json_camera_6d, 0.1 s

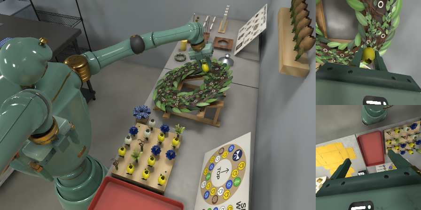R -266 149 594, 1 67 75, 35 -70 62, 110. L 247 -192 1091, 40 71 59, 85 -5 -52, 33. Base. Camera 971, -1 -67 -75
{"right": {"position": [-0.266, 0.149, 0.594], "rotation": [-0.938, -0.251, 0.238, 0.346, -0.702, 0.623], "gripper": 0.110}, "left": {"position": [0.247, -0.192, 1.091], "rotation": [0.336, -0.705, 0.625, 0.854, -0.051, -0.517], "gripper": 0.033}, "base": [0.000, 0.000, 0.000]}

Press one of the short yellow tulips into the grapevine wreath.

{"right": {"position": [-0.266, 0.149, 0.594], "rotation": [-0.938, -0.251, 0.239, 0.346, -0.702, 0.623], "gripper": 0.110}, "left": {"position": [0.247, -0.192, 1.091], "rotation": [0.336, -0.705, 0.624, 0.857, -0.046, -0.514], "gripper": 0.028}, "base": [0.000, 0.000, 0.000]}
